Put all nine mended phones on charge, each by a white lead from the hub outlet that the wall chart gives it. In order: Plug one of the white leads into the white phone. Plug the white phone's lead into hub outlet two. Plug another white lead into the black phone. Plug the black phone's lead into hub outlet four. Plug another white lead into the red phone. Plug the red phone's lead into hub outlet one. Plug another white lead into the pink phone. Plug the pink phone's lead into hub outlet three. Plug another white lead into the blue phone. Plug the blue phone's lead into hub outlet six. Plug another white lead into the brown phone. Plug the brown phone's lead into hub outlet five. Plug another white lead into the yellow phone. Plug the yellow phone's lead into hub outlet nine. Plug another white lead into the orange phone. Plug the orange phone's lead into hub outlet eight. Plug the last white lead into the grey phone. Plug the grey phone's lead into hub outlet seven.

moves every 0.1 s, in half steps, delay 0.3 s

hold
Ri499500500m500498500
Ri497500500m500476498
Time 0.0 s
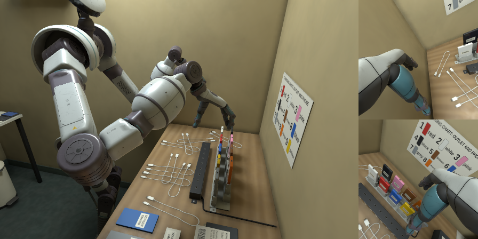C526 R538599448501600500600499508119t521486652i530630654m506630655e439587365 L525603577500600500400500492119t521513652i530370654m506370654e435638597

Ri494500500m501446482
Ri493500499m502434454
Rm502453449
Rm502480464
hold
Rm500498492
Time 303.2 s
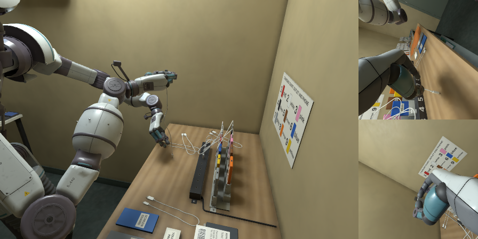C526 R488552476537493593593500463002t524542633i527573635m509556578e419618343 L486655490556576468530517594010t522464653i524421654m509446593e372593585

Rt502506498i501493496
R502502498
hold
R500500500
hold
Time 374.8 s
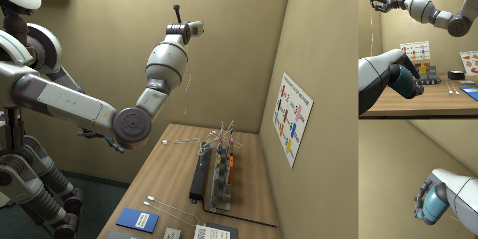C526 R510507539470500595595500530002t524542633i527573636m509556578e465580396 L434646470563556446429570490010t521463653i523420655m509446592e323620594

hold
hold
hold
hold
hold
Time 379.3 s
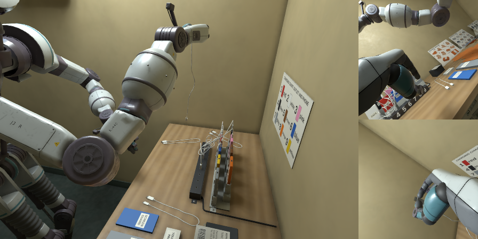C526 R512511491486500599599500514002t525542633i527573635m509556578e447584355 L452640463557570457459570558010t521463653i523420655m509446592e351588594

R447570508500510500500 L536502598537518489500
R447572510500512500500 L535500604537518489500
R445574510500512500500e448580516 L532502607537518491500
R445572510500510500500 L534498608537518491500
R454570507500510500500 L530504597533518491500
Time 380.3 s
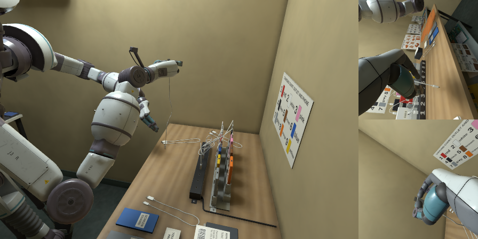C526 R488546494506500600600500494002t525542633i527573635m509556578e422622362 L471643514564576485498521598010t521463653i523420655m509446592e343579599

R500516500e491504495 L526542458
R500510500e495502497 L516526469
R498506500 L506514485
hold
hold
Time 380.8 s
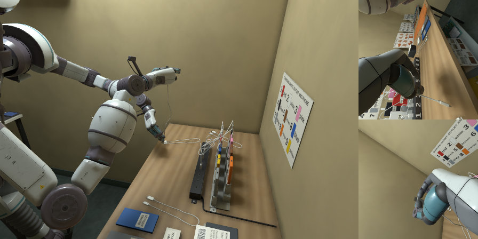C526 R488552494506500600600500494002t525542633i527573635m509556578e418625361 L479654506563576488499517599010t521463653i523420655m509446592e353591593

hold
hold
hold
hold
hold
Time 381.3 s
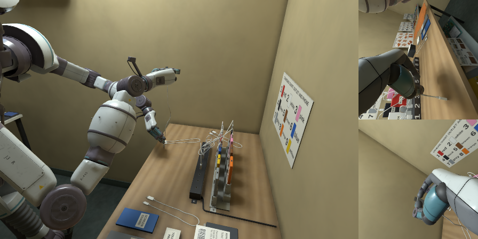C526 R487552494506500600600500494002t525542633i527573635m509556578e418625361 L480655506563576488499517599010t521463653i523420655m509446592e353591592

hold
hold
hold
hold
hold
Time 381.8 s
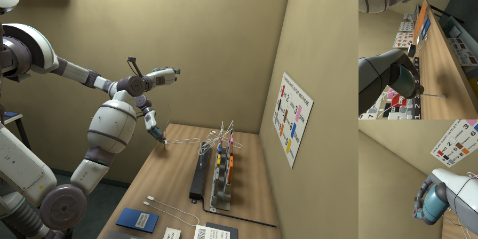C526 R487552494506500600600500494002t525542633i527573635m509556578e418625361 L480655506563576488499517599010t521463653i523420655m509446592e353591592

hold
hold
R499500504 L492500503
R497500510 L481500509
R497500519 L471500522
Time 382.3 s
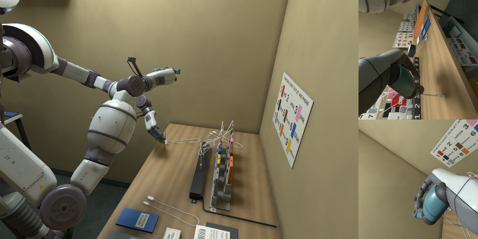C526 R487552494506500600600500494002t525542633i527573635m509556578e418625361 L480655506563576488499517599010t521463653i523420655m509446592e353591592

R494500527 L465500537
R491500536 L470500557e461468522
R490500540t502507497i501493496 L482500571e466472517
R492498542500502500500 L502500572e477484509
R492500542 L513502563e490496503
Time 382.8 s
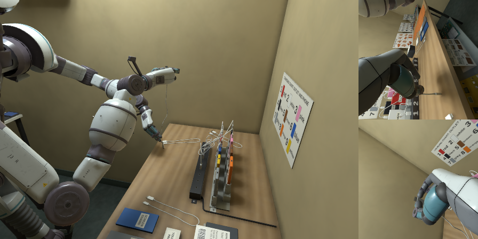C526 R486553500506500600600500494002t525542633i527573635m509556578e418627367 L472655514563576488499516599010t521463653i523420655m509446592e345586596

R492502542 L516502542e500502500
R492502540 L516500524500500500500
R491498534
R492500529e503498524
R495500521e504496516
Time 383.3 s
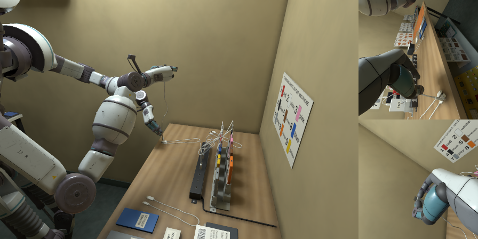C526 R484552511507500600600500493002t526542633i527572635m509556578e418628379 L475655528564576487499517599010t521463653i523420655m509446592e342584597

R498498512e502498512 L500500500
R499500506e499500506
Re500500502
hold
hold
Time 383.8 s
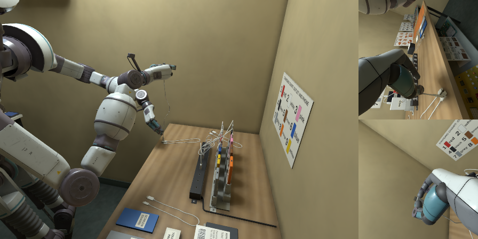C526 R483552516507500600600500493002t526542633i527572635m509556578e418628383 L475655528564576488499517599010t521463653i523420655m509446592e342584597

hold
hold
R502498498 L501500494
R503494495 L504500487
R505490491e514488488 L507500477
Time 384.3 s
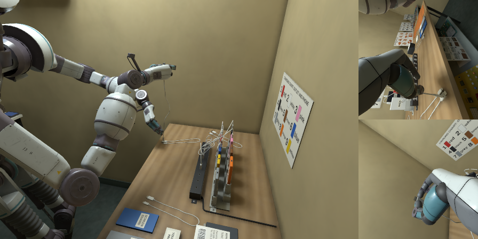C526 R483552516507500600600500493002t526542633i527572635m509556578e418628383 L475655528564576488499517599010t521463653i523420655m509446592e342584597

R506488489e523480476 L507500467
R510486484e524476470 L508500458
R511486480e524476468 L509498452
R511490478 L509500450
R509496477 L511500450
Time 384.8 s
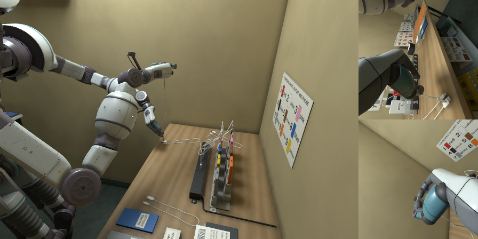C526 R484550514507500600600500493002t526542633i527572635m509556578e422624379 L476655521564576488499517599010t521463653i523420655m509446592e346586596

R508496475 L511498450
R510498474t499507497 L511498450
R510498474 L509500450e527510488
R510498474e495502482 L511498450e529510488
R509498477e494502487 L511500450e528512486
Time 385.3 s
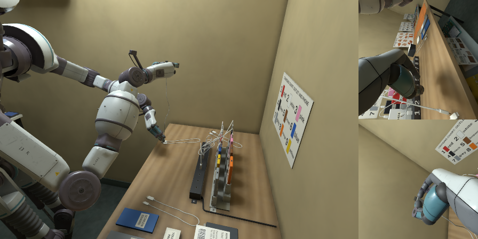C526 R487548507507500600600500493002t526542633i527572635m509556578e424622372 L479655507563576488499517599010t521463653i523420655m509446592e352591593

R507502481e498500484 L507504450
R506498487e502496488 L510496456
R505500491e501498492 L507500463
R501500496e499500496 L506500473
Re500500498 L504498483
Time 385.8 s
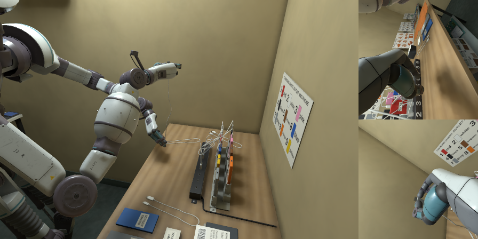C526 R489548502507500600600500493002t525542633i527573635m509556578e423622368 L482655494564576488499517599010t521463653i523420655m509446592e360594589

R498506500
R500512502
R500516500
R500518500 L498500500
R500516500 L492500501
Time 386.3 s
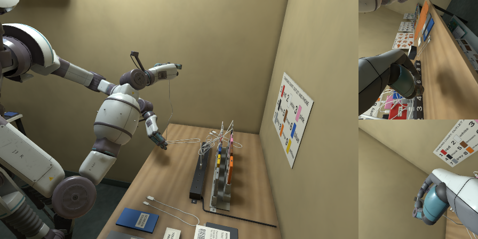C526 R489549501507500600600500493002t525542633i527573635m509556578e423622367 L483655490564576488499517599010t521463653i523420655m509446592e362596587

R500512500 L482500505
L467500509
L453500513
L450500517
L459502524
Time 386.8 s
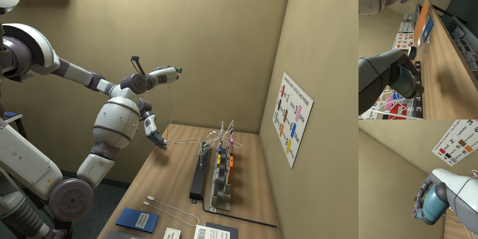C526 R490553501507500600600500493002t525542633i527573635m509556578e420624366 L479655491564576488499517599010t521463653i523420655m509446592e359594589

L481502539
L504500552
L521500562
L530502564
L536500555
